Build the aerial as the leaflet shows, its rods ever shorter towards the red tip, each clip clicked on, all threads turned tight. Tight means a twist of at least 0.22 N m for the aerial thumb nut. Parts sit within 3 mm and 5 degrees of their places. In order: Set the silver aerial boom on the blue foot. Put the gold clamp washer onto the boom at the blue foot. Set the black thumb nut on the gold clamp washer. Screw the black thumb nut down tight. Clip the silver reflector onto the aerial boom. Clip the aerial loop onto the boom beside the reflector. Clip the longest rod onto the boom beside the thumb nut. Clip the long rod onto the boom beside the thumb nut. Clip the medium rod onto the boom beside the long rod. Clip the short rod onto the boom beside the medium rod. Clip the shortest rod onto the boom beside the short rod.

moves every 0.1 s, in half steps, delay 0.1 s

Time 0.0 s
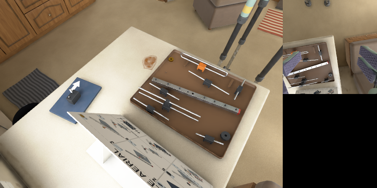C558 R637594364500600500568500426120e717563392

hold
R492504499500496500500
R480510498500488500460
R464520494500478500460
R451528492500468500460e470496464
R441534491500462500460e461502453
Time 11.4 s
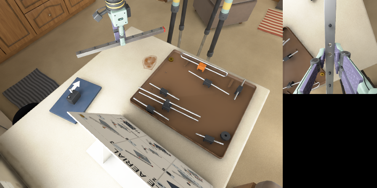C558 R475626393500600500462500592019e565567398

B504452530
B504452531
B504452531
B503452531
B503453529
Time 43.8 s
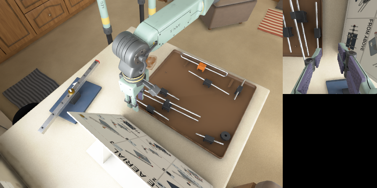C558 R494640327499600500442500418037e552578397

R606510468500510500500
R606510468500512500500
R606510470498512498500
R604510468498510498500
R604510468498510500500
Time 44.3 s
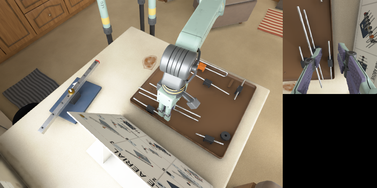C558 R522643319500600500434500424037e557581402

R606512468500510500500
R606512468500510498500
R606512468500510498500
R604512468498512498500
R600512469498510498500
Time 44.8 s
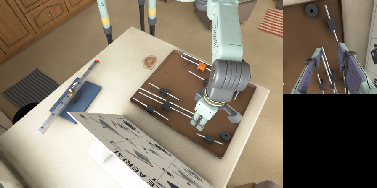C558 R550646310499600501428500431037e556585400

R588514472498508498500
R571518476498508498500
R550524482498506498500
R532528488
R513520493
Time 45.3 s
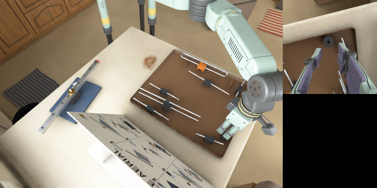C558 R571650304500600500423500436037e550590392

R502508498500502500500
hold
hold
hold
hold
R502512498500500500505
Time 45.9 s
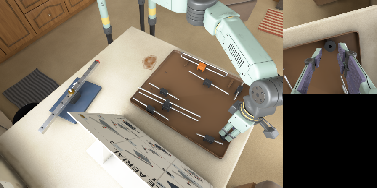C558 R573653303500600500422500437037e548592390

R504528498
R502542500
R502544500
R502538500
R500528500
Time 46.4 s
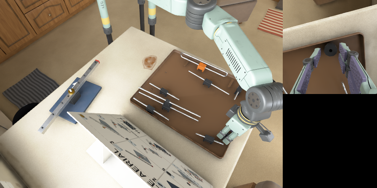C558 R574660303499600500422500437042e548595390

R500514500
hold
hold
R500500500500500500479
hold
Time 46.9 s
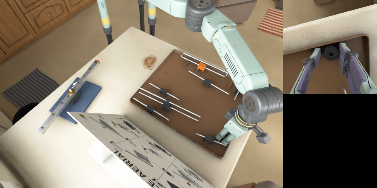C558 R574664303500600500422500437042e548597390

hold
hold
hold
hold
hold
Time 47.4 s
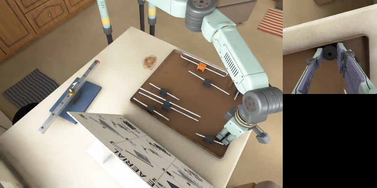C558 R574664303500600500422500437031e548597390

hold
hold
hold
R500478500
R496454500
R481426506498498498500
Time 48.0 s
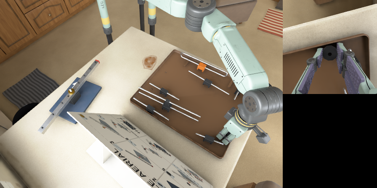C558 R574663303500600500422500437031e548597390

R458416513500494500500
R433426520500492500500
R412446526502492502500
R398464530502490502500e524476535
R396478532502488502500e517486524
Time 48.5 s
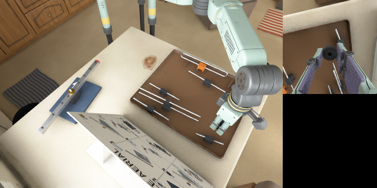C558 R561645307501600499425500434031e554586398

R392488532500488502500
R389492534500490502500
R387494533502490502500
R388496531502488502500
R388496531502488502500
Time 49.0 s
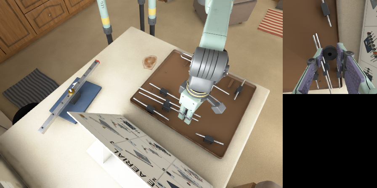C558 R533641316501600499432500427031e558582403

R390496532502488500500
R392496532500490500500
R387496533500490502500
R392494532500490502500
R392494532502488502500
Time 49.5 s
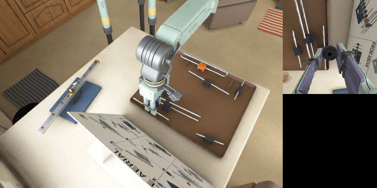C558 R504640324501600499440500420031e554578400

R394496532502488500500e468494466
R392496532500490500500
R390494532500490502500
R390494532500488502500
R392494532500488502500
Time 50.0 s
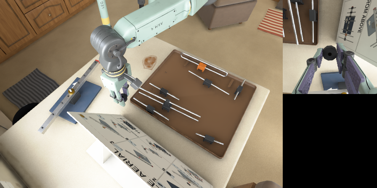C558 R476638333501600500448500415031e545575391

R389496534500490500500
R392496532500490500500
R392496532500490502500
R392496532500488502500
R396498530500490502500e426496463
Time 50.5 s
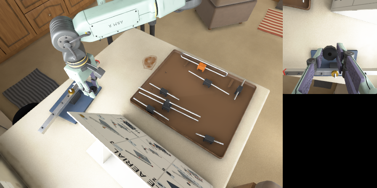C558 R447637341501600500457500410031e529571380

R404500527500490500500e427504465
R421506525500492500500e437504473
R446516516500494502500
R467524510
R483520504
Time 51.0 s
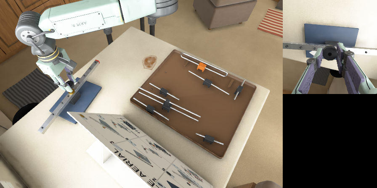C558 R425638348501600500464500407031e512571372

hold
hold
hold
R500506500
R500512500
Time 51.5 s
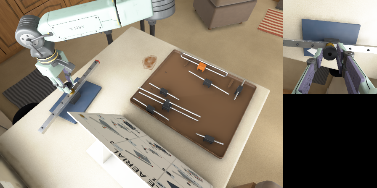C558 R423641349500600500465500406031e510572371

R500516500
R500514500
hold
R500502500
R500500500
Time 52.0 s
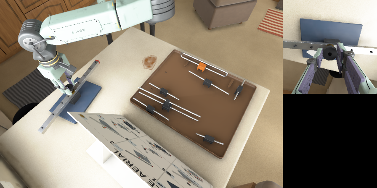C558 R423644349500600500465500406031e510574371

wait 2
R500508500
R500516500500506500500
R500514500500544498500
R500506500500586498500
R500506500500610500500
R500506500500616500500
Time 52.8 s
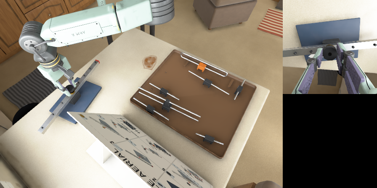C558 R423646349500600500439500421031e510576370

R500506502500614498500
R502506502500614498500
R502506502500616498500
R502506502500616498500e500524496
R502506502500616498500
